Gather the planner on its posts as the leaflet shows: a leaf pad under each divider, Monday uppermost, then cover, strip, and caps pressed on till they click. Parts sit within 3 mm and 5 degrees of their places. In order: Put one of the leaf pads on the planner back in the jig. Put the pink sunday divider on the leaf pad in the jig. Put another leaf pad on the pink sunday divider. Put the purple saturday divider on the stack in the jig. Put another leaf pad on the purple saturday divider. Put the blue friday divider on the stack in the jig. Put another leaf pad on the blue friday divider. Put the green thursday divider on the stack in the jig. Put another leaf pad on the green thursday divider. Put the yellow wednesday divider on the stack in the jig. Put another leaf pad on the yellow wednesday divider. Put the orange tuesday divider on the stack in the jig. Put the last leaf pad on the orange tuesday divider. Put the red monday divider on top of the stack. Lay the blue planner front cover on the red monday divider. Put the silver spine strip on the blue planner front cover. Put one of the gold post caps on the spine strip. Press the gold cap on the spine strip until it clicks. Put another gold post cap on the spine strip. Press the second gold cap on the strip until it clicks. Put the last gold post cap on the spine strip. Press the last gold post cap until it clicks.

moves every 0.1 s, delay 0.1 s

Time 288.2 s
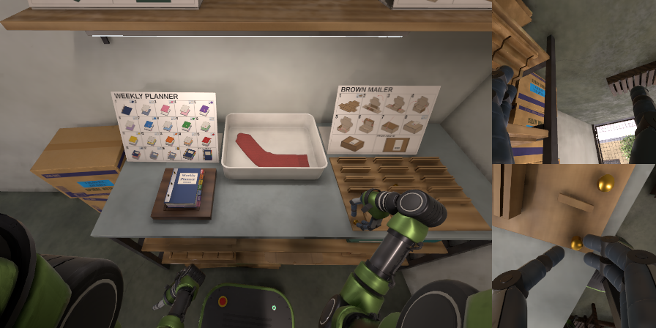C553 R605670317499600500541500409019t500481646i512518647m488517647e566657242 L417765269452587513448484416126t500575645i512426647m488426647e450654221 E506553

R499506499t500505500i500495500m500494500
R500503499t500505500i500495500m500494500
Rt500505500i500495500m500494500
R500498499t500501500i500499500m500498500
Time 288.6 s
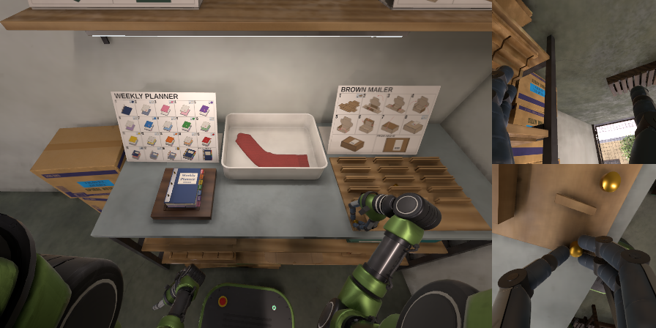C553 R605673317499600500541500409007t500487646i512513647m488511647e565657241 L417765269452587513448484416126t500575645i512426647m488426647e450654221 E506553

R500489499t500504498i500497498m500497498
R498480500t500507496i500495497m500494497
R491470501500499500500t500509495i500493497m500493496
R479465502500497500500t500508496m500494497
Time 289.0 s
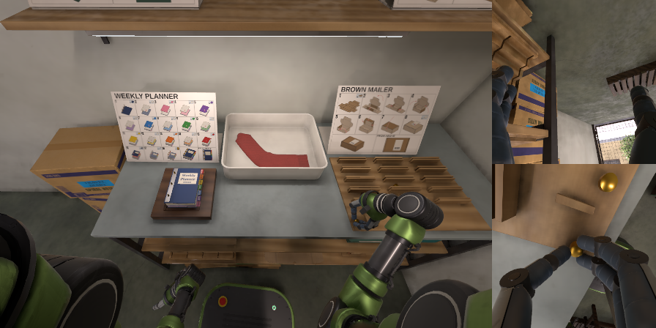C553 R605671317500600500541501409004t500489645i512512646m488509647e566657242 L417765269452587513448484416126t500575645i512426647m488426647e450654221 E506553

R462467505500495499500
R447472507500494499500i500492497
R437479508501493500500
R432482508501493500500
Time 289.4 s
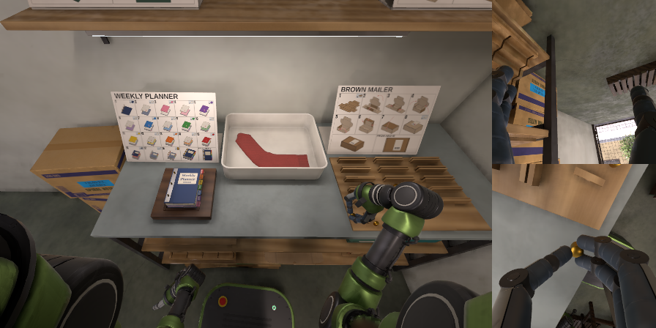C553 R594660319501600500545500411003t500490644i512512646m488508646e566657245 L417765269452587513448484416126t500575645i512426647m488426647e450654221 E506553

R431484508501493500500
R430486508501493500500
R430488508501493500500
R430490508501493500500
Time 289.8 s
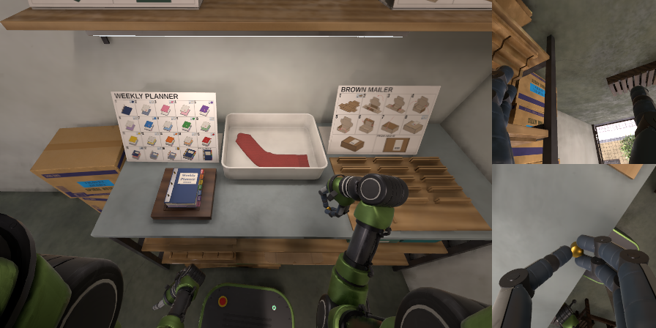C553 R572655321502600501553500415003t500490644i512512646m488508646e564657245 L417765269452587513448484416126t500575645i512426647m488426647e450654221 E506553

R430492507502493500500
R429494507502493500500
R429496506503493500500
R429498506503493500500
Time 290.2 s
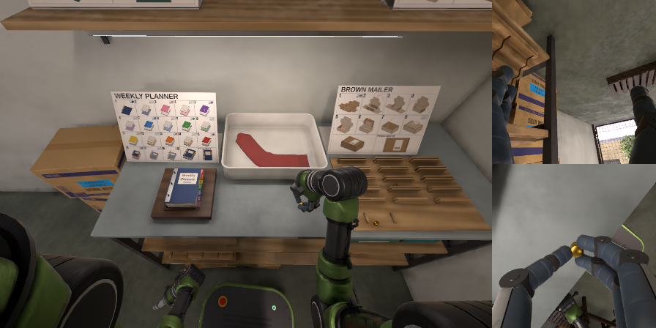C553 R548652324502600503559501419003t500490644i512512646m488508646e561657247 L417765269452587513448484416126t500575645i512426647m488426647e450654221 E506553

R429498506503492499500
R429498506503492499500
R429497507503492499500
R429496506503493500500
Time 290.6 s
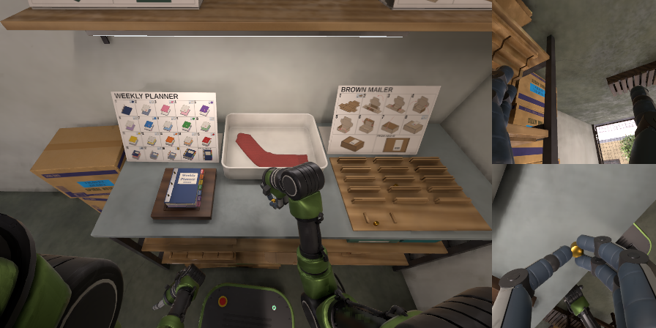C553 R524651326504600506566502425003t500490644i512512646m488508646e556656252 L417765269452587513448484416126t500575645i512426647m488426647e450654221 E506553

R429495506503492500500
R429495506503492500500
R430495506502492500500
R430495506501491500500
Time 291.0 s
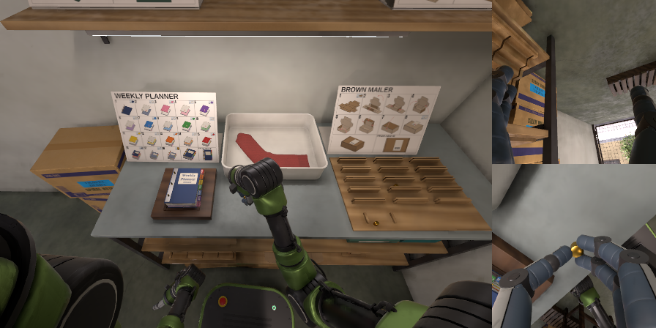C553 R500650329504599510573504431003t500490644i512512646m488508646e546653259 L418765269452587513448484416126t500575645i512426647m488426647e450654221 E506553

R430496506500490500500
R430497506499489500500
R430497506498488500500
R430497506497487500500
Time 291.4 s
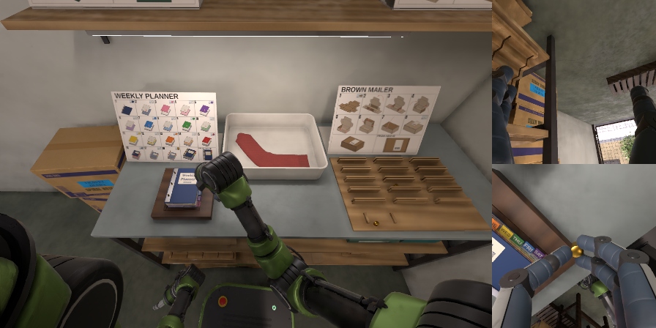C553 R477649331504599510580503440003t500490644i512512646m488508646e534648266 L418765269452587513448484416126t500575645i512426647m488426647e450654221 E506553

R430498505496485500500
R431499505495484500500t500506498i500491496m500496499
R434502505495483501500
R440504505494483501500
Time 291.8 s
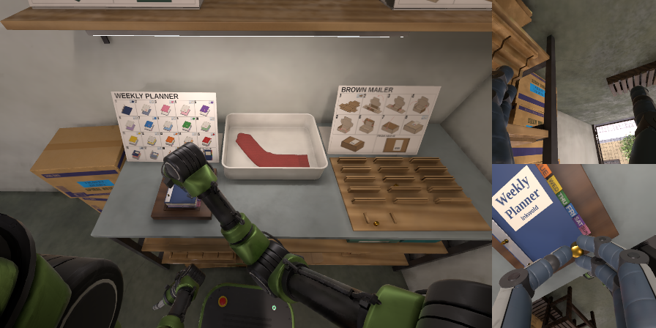C553 R453648333504600506588499453003t500490644i512511646m488508646e520639273 L418765269452587513448484416126t500575645i512426647m488426647e450654221 E506553

R455507504494484501500
R471508503495486501500
R486506501497491501500
R495503500499495501500
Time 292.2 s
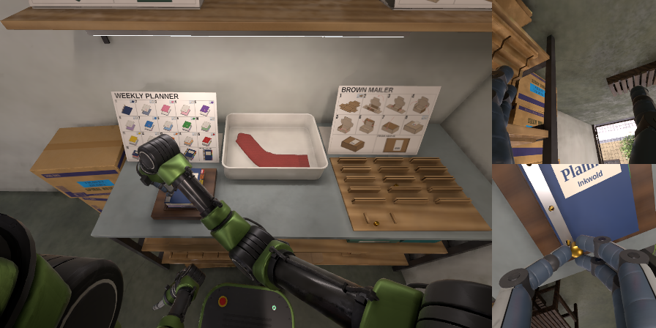C553 R436650334504600500596496471003t500489645i512511646m488508646e511630279 L418765269452587513448484416126t500575645i512426647m488426647e450654221 E506553

hold
hold
hold
hold
hold
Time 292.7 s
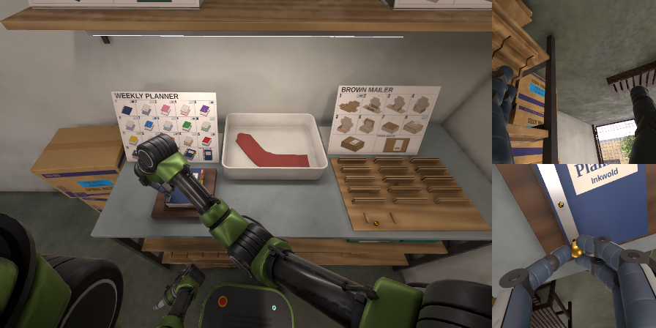C553 R434651334503600499597496475003t500489645i512511646m488508646e510629279 L418765269452587513448484416126t500575645i512426647m488426647e450654221 E506553

R502499499
R503499499
hold
hold
hold
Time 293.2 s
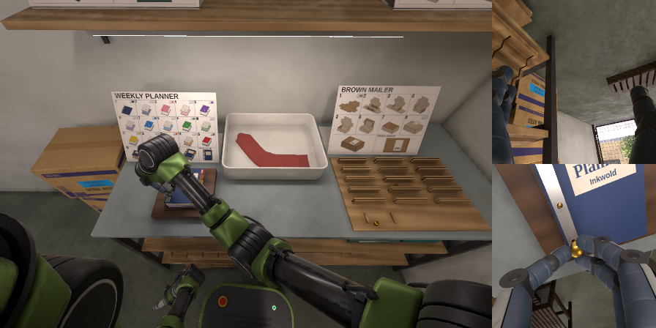C553 R435651334503600499597497475003t500489645i512511646m488508646e511629279 L418765269452587513448484416126t500575645i512426647m488426647e450654221 E506553

hold
R500502498
R499504498
R499507497
R500508498
R501507498
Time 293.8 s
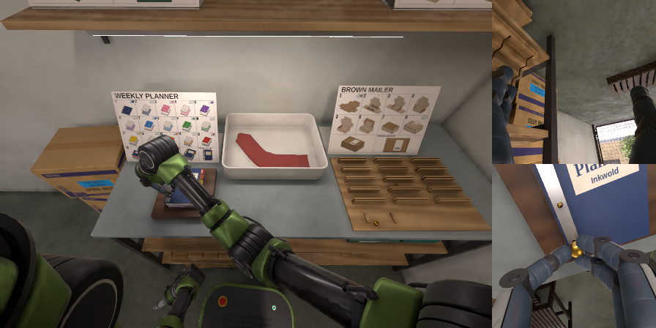C553 R434653334503600499597496475003t500489645i512511646m488508646e511630279 L418765269452587513448484416126t500575645i512426647m488426647e450654221 E506553

hold
hold
hold
hold
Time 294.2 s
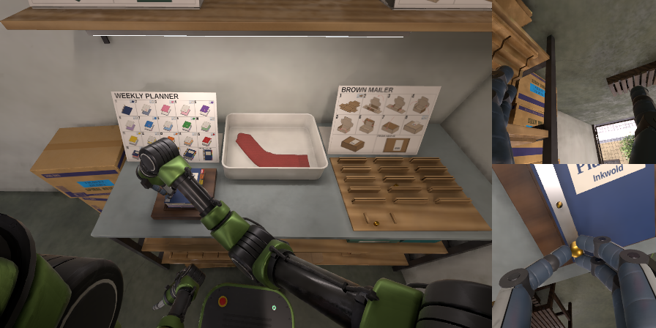C553 R434655334503600499597496475003t500489645i512511646m488508646e511630278 L418765269452587513448484416126t500575645i512426647m488426647e450654221 E506553

R501500499t500504499i500496499m500498499
Rt500501500i500499500m500499500
R501498499500500501500t500499500i500501500m500502500
R501494499t500497500i500503500m500503500
R504488499501500503500t500496500i500504500m500504500
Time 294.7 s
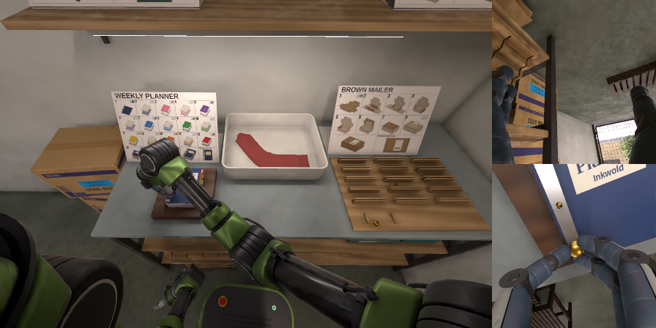C553 R434655334503600499597497475005t500488645i512512646m488508646e511630278 L418765269452587513448484416126t500575645i512426647m488426647e450654221 E506553

R508485498501500503500t500492500i500508500m500511500
R515487496t500491500i500509500m500513500
R520492495m500510500
R518498496500500501500t500496500
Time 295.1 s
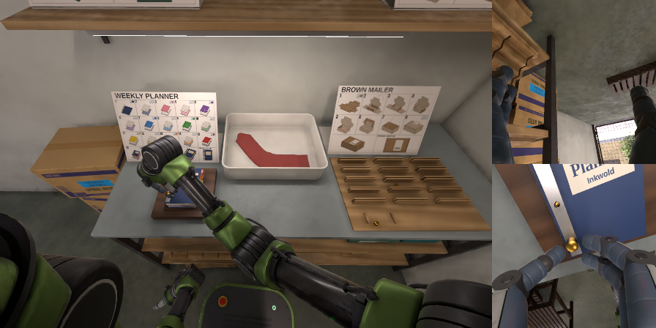C553 R436651333500600500597500475021t500480645i512519646m488518646e513632278 L418765269452587513448484416126t500575645i512426647m488426647e450654221 E506553

R513503497
R507506498
R504508498
R503507498
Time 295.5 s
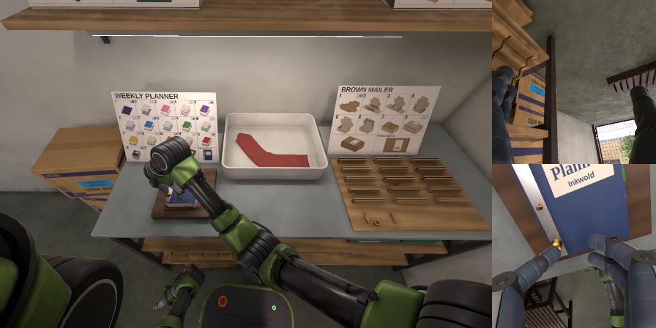C553 R441651332499600500597501475029t500476645i512523646m488523646e516635277 L418765269452587513448484416126t500575645i512426647m488426647e450654221 E506553

R503508498
R503509498
hold
Rt500500501
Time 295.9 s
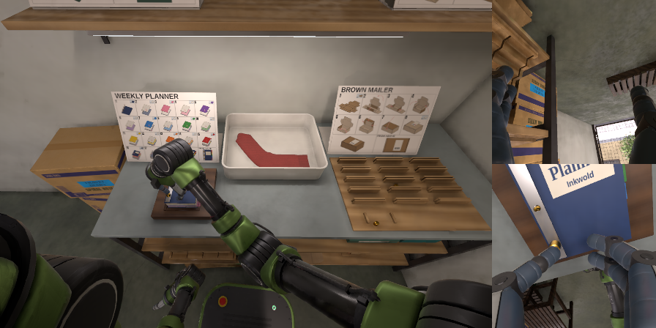C553 R441652333498600501597502475030t500476645i512523646m488523646e517635277 L418765269452587513448484416126t500575645i512426647m488426647e450654221 E506553

R502506498
R501501499
R501496499
R500491499t500500501
R500488499t500500501
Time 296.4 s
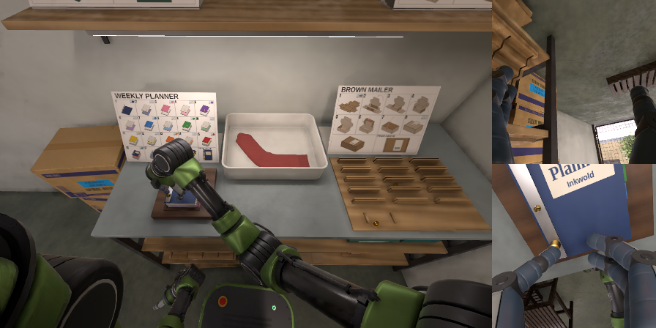C553 R441652333498600500597502475030t500476645i512523646m488523646e516635277 L418765269452587513448484416126t500575645i512426647m488426647e450654221 E506553

R500488499
hold
Rt500500499
hold
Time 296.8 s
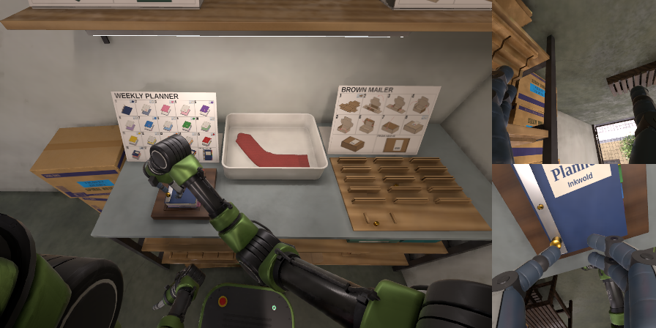C553 R441649332499600500597501475030t500476646i512523646m488523646e515634277 L418765269452587513448484416126t500575645i512426647m488426647e450654220 E506553

hold
hold
R515496497502507500500
R530493496503514499500
R549492495504519499500
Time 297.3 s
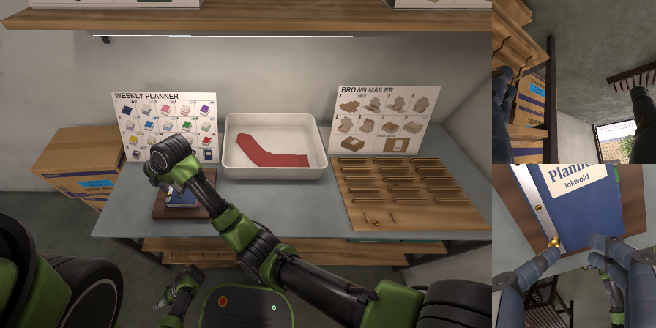C553 R443649332500600501596501471030t500476645i512523646m488523646e516634277 L418765269452587513448484416126t500575645i512426647m488426647e450654220 E506553

R560494494505519499500
R567497493504518500500
R569499493504517499500
R570500493503516499500
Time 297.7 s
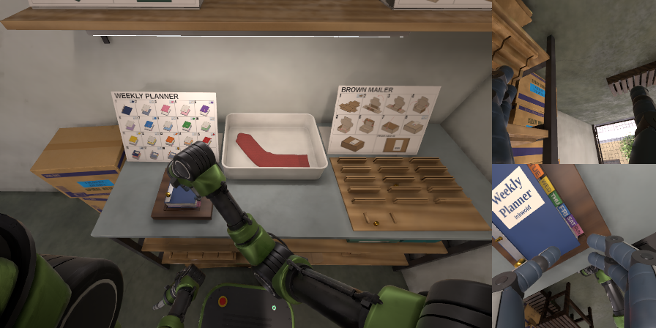C553 R462647331500600506587503452030t500476645i512523646m488523646e525642272 L418765269452587513448484416126t500575645i512426647m488426647e450654221 E506553

R570501493502515499500
R571501494501513499500
R571501493500512500500
R571502494499510500500
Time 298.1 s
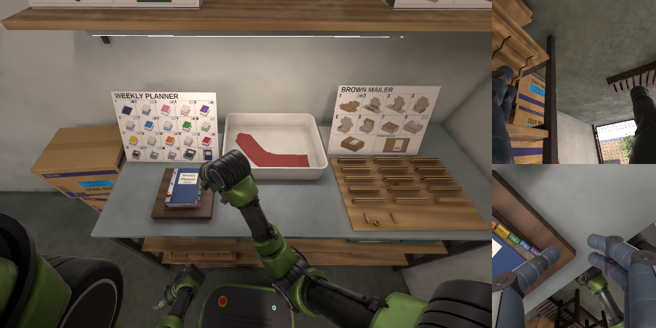C553 R485647329501600508578504438030t500476645i512523646m488523646e537650265 L418765269452587513448484416126t500575645i512426647m488426647e450654221 E506553

R570502493499509500500
R570503493498508500500
R570503493498508500500
R570504493497508500500
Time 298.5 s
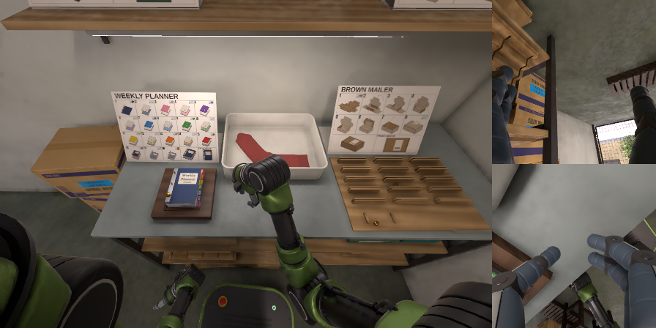C553 R509648327501600507571504430030t500476645i512523646m488523646e548654259 L418765269452587513448484416126t500575645i512426647m488426647e450654221 E506553

R569504493497508500500
R569504493497508500500
R569503493498508500500
R569503493498509500500
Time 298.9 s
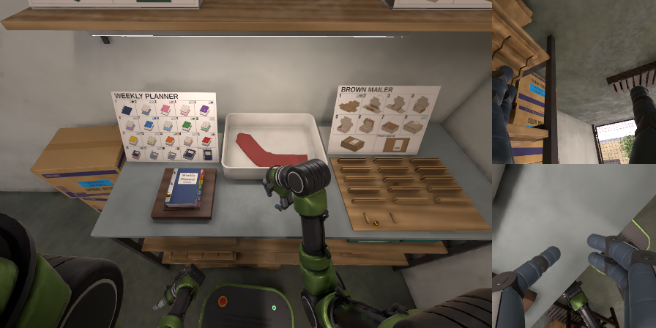C553 R532649325501600503564502423030t500476645i512523646m488523646e557656253 L418765269452587513448484416126t500575645i512426647m488426647e450654221 E506553

R569502493498509500500
R569501493498509500500
R569500493498508500500
R570499492498508500500
